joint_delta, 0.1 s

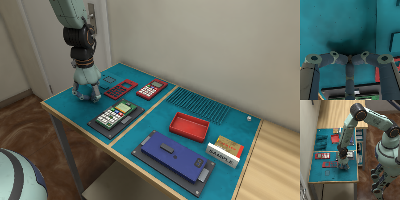R joints -19 40 117 -5 18 64, 398 144 6, 0 0 -100, 77 -63 0, 9, tips 0 -14 132, 11 6 132, -10 6 132. Torso joints 310. Base. Camera 34 -376 471, 66 44 -61, 58 -81 4

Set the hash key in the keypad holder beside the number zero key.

R504474513505512496491t500504497i494497496m505498497 B500500500
